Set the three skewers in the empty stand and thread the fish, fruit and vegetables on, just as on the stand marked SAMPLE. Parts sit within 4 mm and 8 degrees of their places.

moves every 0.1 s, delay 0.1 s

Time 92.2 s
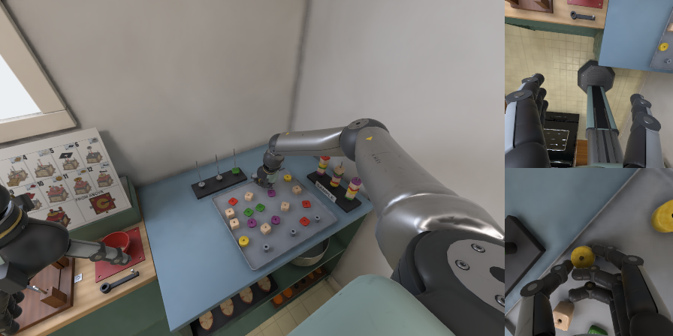C544 R510679418489593536597517484000t500467645i523514647m500485623r477480610e560571344 L423594279500600500585500553126t500576645i523426647m500426647r477426647e381503219 E468542

hold
R500499498
Ri500497499
Ri500496499
hold
R499496499
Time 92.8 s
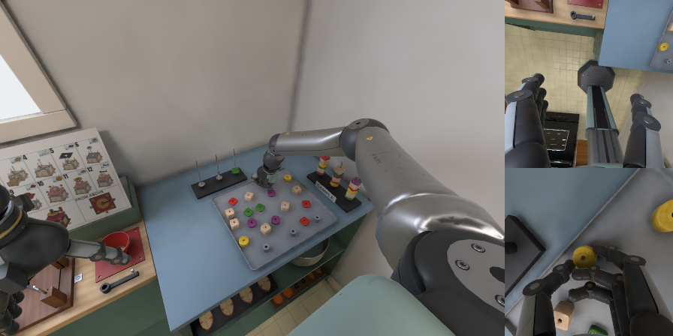C543 R509679418489593536597517484000t500470645i523515647m500485623r477480610e560571344 L423594279500600500585500553126t500576645i523426647m500426647r477426647e381503220 E468542

R499490499
R495481498
R487474496
R476468495
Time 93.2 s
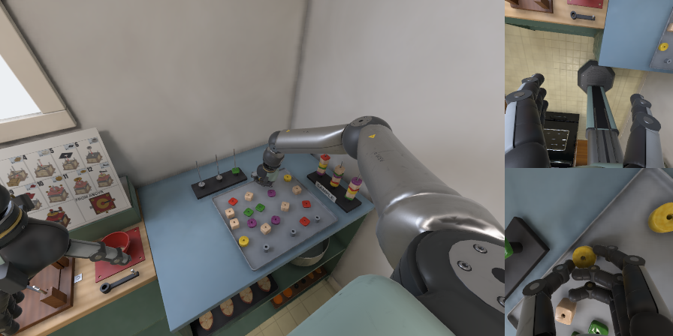C544 R508674417489593536597517484000t500470645i523515647m500485623r477480610e561567344 L423594279500600500585500553126t500576645i523426647m500426647r477426647e381503219 E468542

R468466494
R463466493
R460467493
R460467493
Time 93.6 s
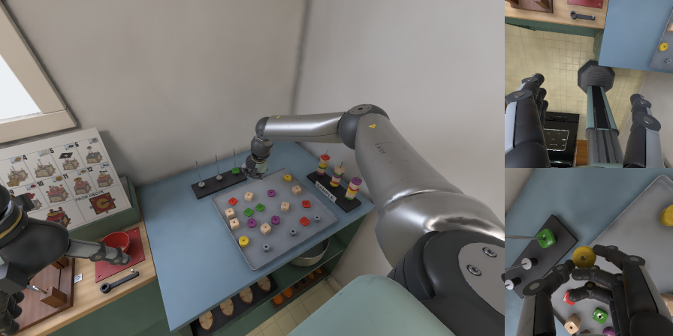C543 R496661415489593536597518484000t500470645i523515647m500485623r477480610e556563345 L423594279500600500585500553126t500576645i523426647m500426647r477426647e381503220 E468542

R461468493
R461468492e467484500
R460468492
R464471493
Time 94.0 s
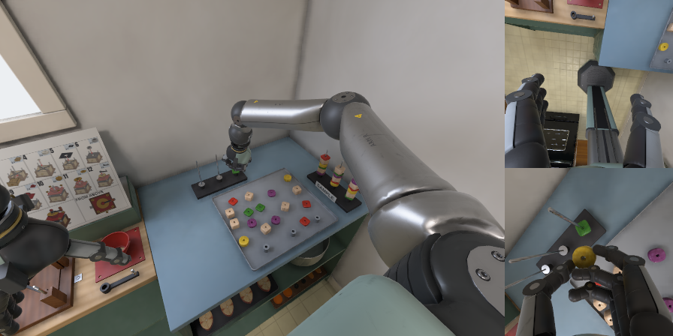C544 R476645412489593536597518484000t500470645i523515647m500485623r477480610e541554346 L423594279500600500585500553126t500576645i523426647m500426647r477426647e381503219 E468542

R468474494
R475479495
R482485496
R488490497
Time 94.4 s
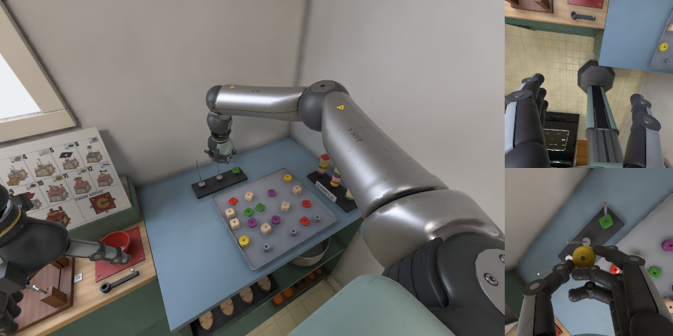C543 R464636411489593536597517484000t500470645i523515647m500485623r477480610e533551345 L424594279500600500585500553126t500576645i523426647m500426647r477426647e381503219 E468542

R493493498
R495494498
R497495498
R498497498
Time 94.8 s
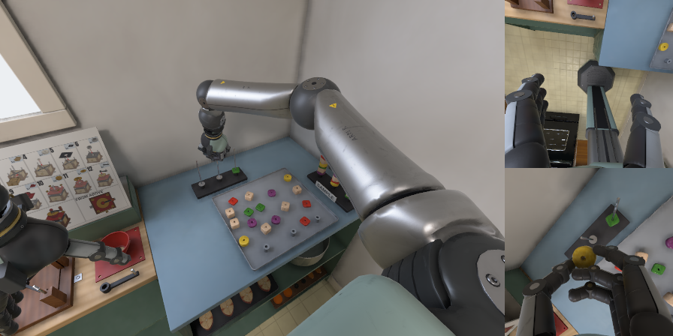C544 R460632410489593536597517484000t500470645i523515647m500485623r477480610e528549344 L424594279500600500585500553126t500576645i523426647m500426647r477426647e381503219 E468542

hold
hold
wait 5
R502499498
hold
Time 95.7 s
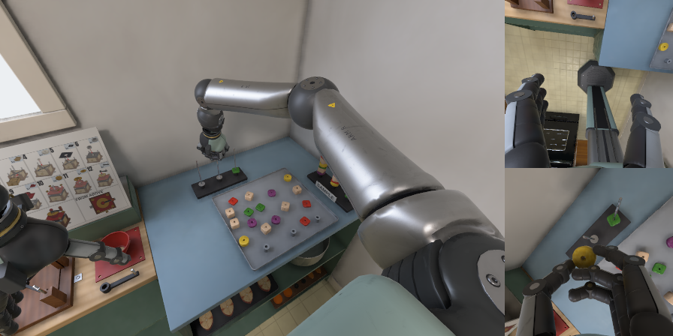C543 R459632410489593536597517484000t500470645i523515647m500485623r477480610e528549344 L424594279500600500585500553126t500576645i523426647m500426647r477426647e381503219 E468542

hold
hold
R501500505
R501500511
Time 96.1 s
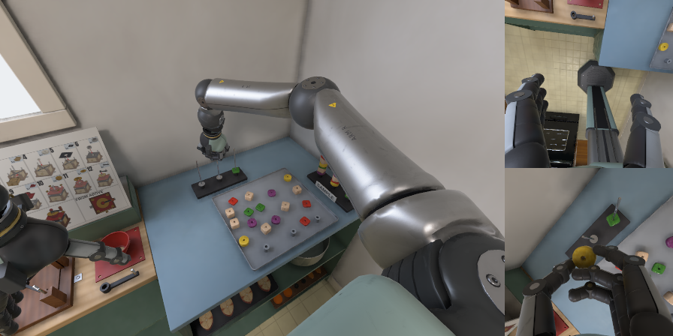C543 R460632410489593536597517484000t500470645i523515647m500485623r477480610e527549344 L423594279500600500585500553126t500576645i523426647m500426647r477426647e381503219 E468542

R501501514
R502500515
R502500511
R501499506
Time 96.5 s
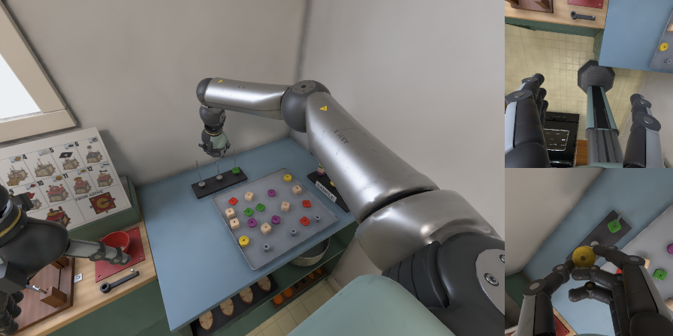C544 R460632417489593536597517484000t500470645i523515647m500485623r477480610e523551343 L424594279500600500585500553126t500576645i523426647m500426647r477426647e381503219 E468542

R501501502
R501504499
R501506498
R501506498
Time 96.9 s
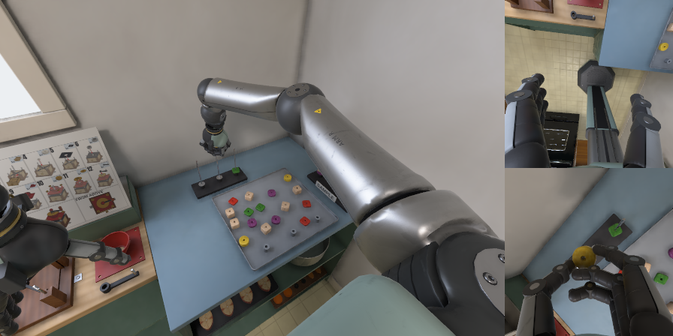C543 R460634418489593536597517484000t500470645i523515647m500485623r477480610e521552343 L424594279500600500585500553126t500576645i523426647m500426647r477426647e381503219 E468542

R501508499
R501512499
R501520498
R502528498
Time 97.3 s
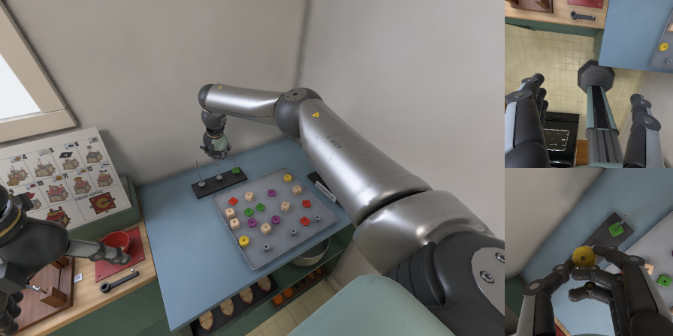C544 R460638418489593536597517484000t500470645i523515647m500485623r477480610e521554343 L424594279500600500585500553126t500576645i523426647m500426647r477426647e381503219 E468542

R502534498
R501535498
R501534498
R501532498
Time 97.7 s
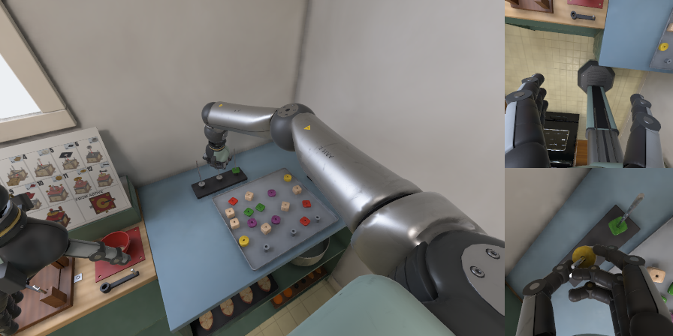C544 R460654418489593536597517484000t500470645i523515647m500485623r477480610e518565342 L424594279500600500585500553126t500576645i523426647m500426647r477426647e381503219 E468542

R502530497
R503524497
R504516498
R504510498i500499500
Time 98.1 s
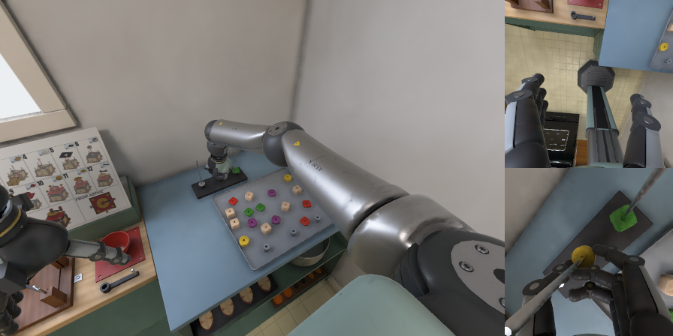C544 R460666418489593536597517484000t500469646i523514647m500485623r477480610e515571340 L424594279500600500585500553126t500576645i523426647m500426647r477426647e381503219 E468542

Ri500498500
R503500498i500497499
hold
hold
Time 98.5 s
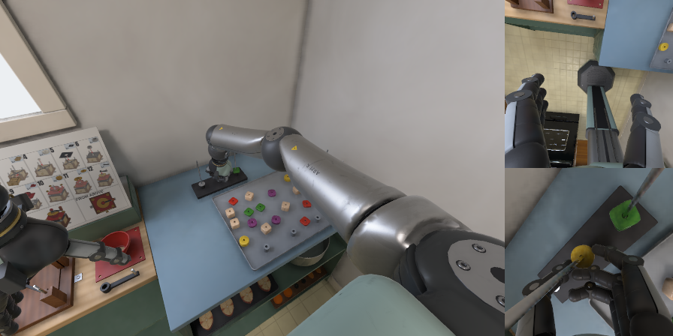C543 R461669418489593536597518484000t500469646i523513647m500485623r477480610e515573339 L424594279500600500585500553126t500576645i523426647m500426647r477426647e381503219 E468542

Rt500492501
hold
Rt500492501
Rt500494500i500501500
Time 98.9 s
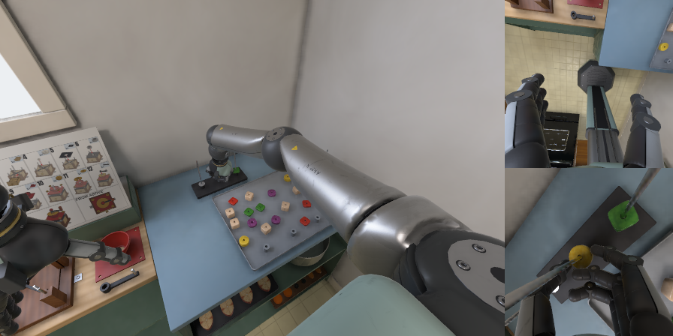C543 R461669418489593536597517484005t500462647i523511646m500485623r477480610e515573339 L424594279500600500585500553126t500576645i523426647m500426647r477426647e381503219 E468542

Rt500496499
hold
Rt500498499
hold
Rt500499499
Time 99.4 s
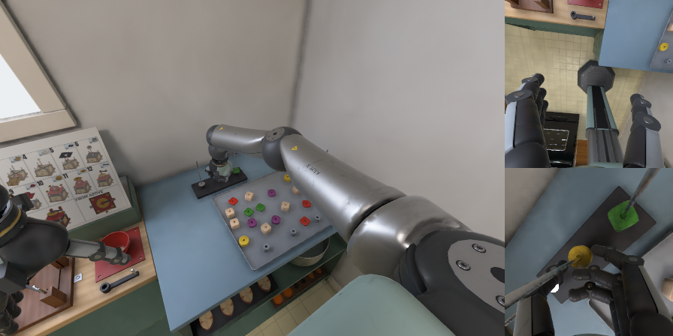C543 R461669418489593536597517484010t500457645i523513646m500485623r477480610e515573339 L424594279500600500585500553126t500576645i523426647m500426647r477426647e381503219 E468542

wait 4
R502498497
hold
hold
hold
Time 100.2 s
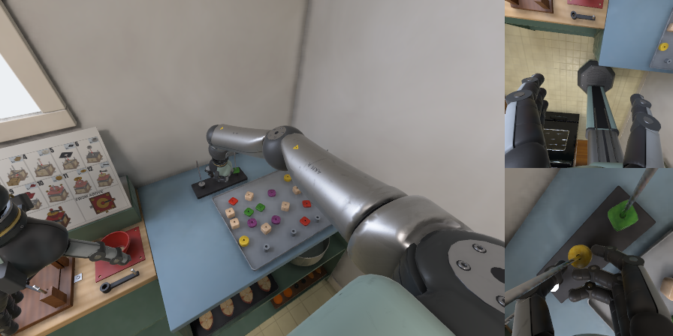C543 R461669418489593536597517484010t500457645i523513646m500485623r477480610e515573340 L424594279500600500585500553126t500576645i523426647m500426647r477426647e381503219 E468542

R503495493
R507492488
R514490485
R522491483
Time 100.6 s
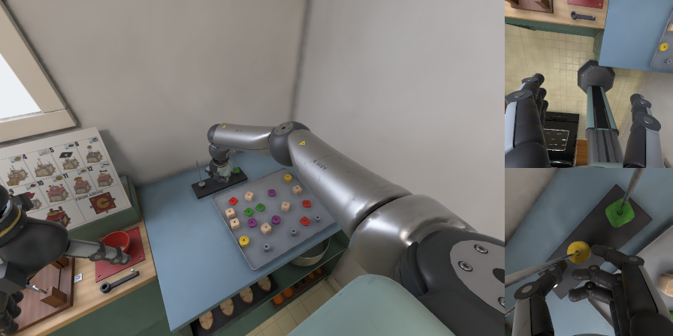C544 R462667416489593536597518484010t500457645i523513646m500485623r477480610e521571342 L424594279501600500585500553126t500576645i523426647m500426647r477426647e381503219 E468542

R533492483500498500500
R543495483500496500500
R550496484499495500500
R552497485499495501500
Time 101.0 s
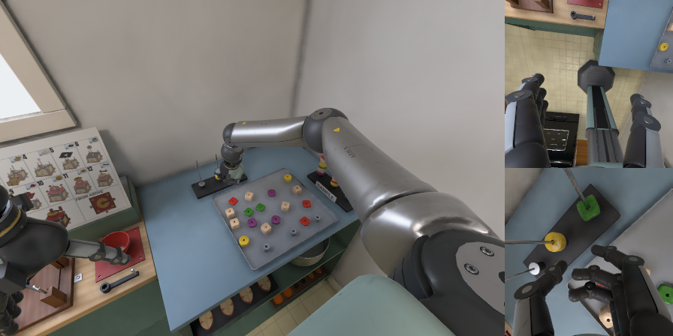C543 R478664408488593536598517488010t500457645i523513646m500485623r477480610e548564346 L424594279501600500585500553126t500576645i523426647m500426647r477426647e381503219 E468542

R553498485500495500500
R552498485500494500500
R553499485499494500500
R551500486499495500500
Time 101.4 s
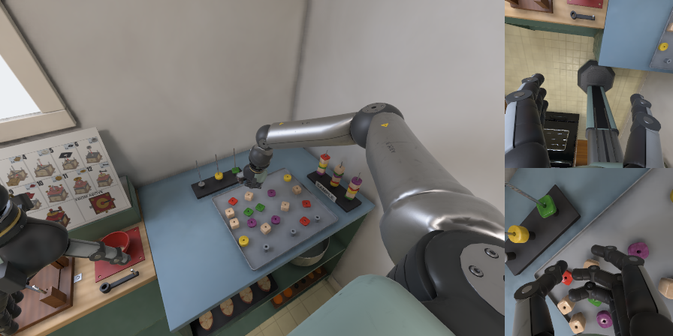C544 R498664402485593535598517495010t500457645i523513646m500485623r477480610e566562343 L423594279500600500585500553126t500576645i523426647m500426647r477426647e381503219 E468542

R542501488500496500500
R532503491
R522504493500499500500e514498493
R512504495
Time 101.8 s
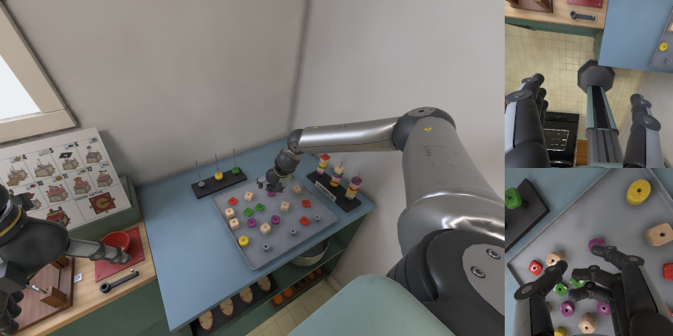C543 R517665398483593534598518500010t500457645i523513646m500485623r477480610e584561337 L423594279500600500585500553126t500576645i523426647m500426647r477426647e380503220 E468542

R505504497
R502504498
hold
R500499499
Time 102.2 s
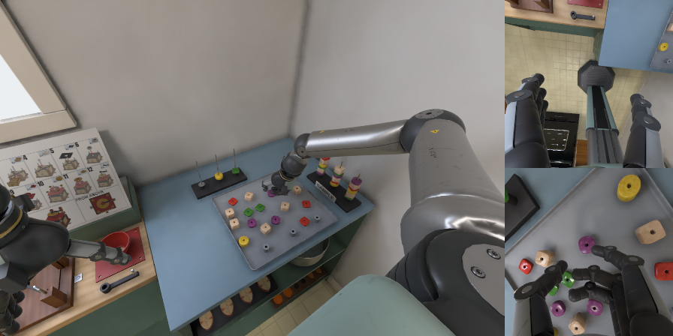C543 R521668397483593533598518501010t500457645i523513646m500485623r477480610e586562336 L423594279500600500585500553126t500576645i523426647m500426647r477426647e380503220 E468542

hold
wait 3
R499499499
R498499499
hold
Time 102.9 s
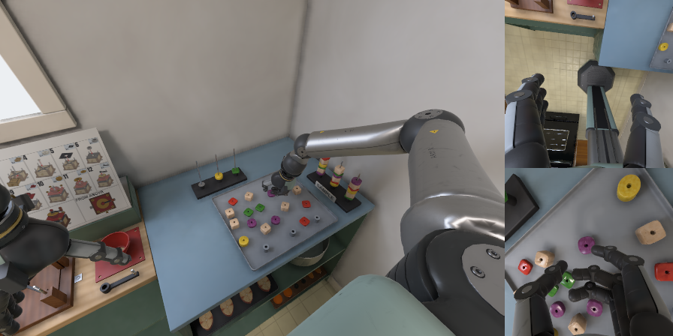C543 R521668397483593533598518501010t500457645i523513646m500485623r477480610e586562336 L423594279500600500585500553126t500576645i523426647m500426647r477426647e380503220 E468542

hold
hold
R500504503
R500510507
R500516508
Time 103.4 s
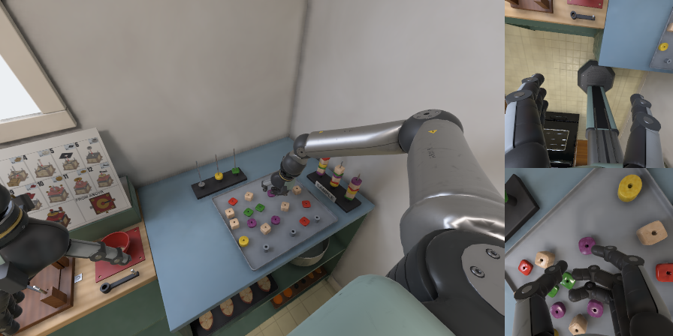C543 R521669398483593533598518501010t500457645i523513646m500485623r477480610e585562336 L423594279500600500585500553126t500576645i523426647m500426647r477426647e380503220 E468542

R500519508
R500517505
R500513501
R500508498
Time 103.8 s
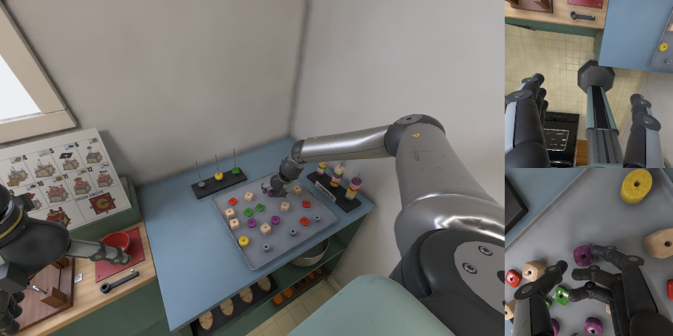C544 R521678401483593533598518501010t500457645i523513646m500485623r477480610e580566338 L423594279500600500585500553126t500576645i523426647m500426647r477426647e381503219 E468542

R501504498
hold
hold
hold
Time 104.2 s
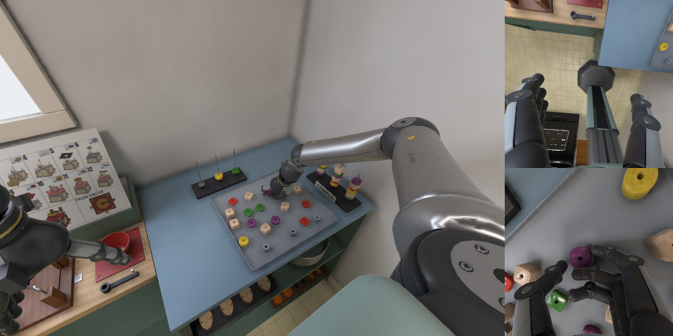C543 R521680401483593533598518501010t500457645i523513646m500485623r477480610e580567338 L423594279500600500585500553126t500576645i523426647m500426647r477426647e380503220 E468542

Rt500506500
hold
Rt500506500
Rt500505500
Rt500505500
